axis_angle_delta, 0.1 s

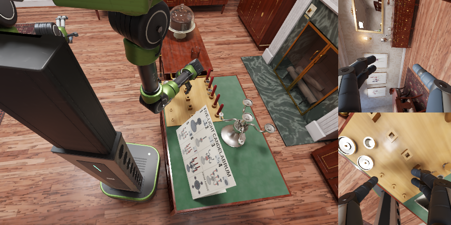R 414 -353 915, -2 -1 -100, -37 -93 2, 71, tips 0 -45 145, 12 43 146, -12 44 147. L 502 326 1232, 95 24 -18, -17 -4 -98, 80, tips 0 49 146, 12 -48 147, -12 -48 147. Base. Camera -347 -345 1817, 53 5 -85, 12 -99 2

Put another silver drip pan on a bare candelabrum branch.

right position: 3.3 5.3 -2.9; rotation: 0.06 -0.08 0.99 10.6; gripper: 7.2; thumb: 0.0 0.0 0.0; index: 0.0 0.0 0.0; middle: 0.0 0.0 0.0
left position: 0.0 0.0 0.0; rotation: -0.85 -0.27 -0.46 0.1; gripper: 8.0; thumb: 0.0 0.0 0.0; index: 0.0 0.0 0.0; middle: 0.0 0.0 0.0
base: 0.0 0.0 0.0
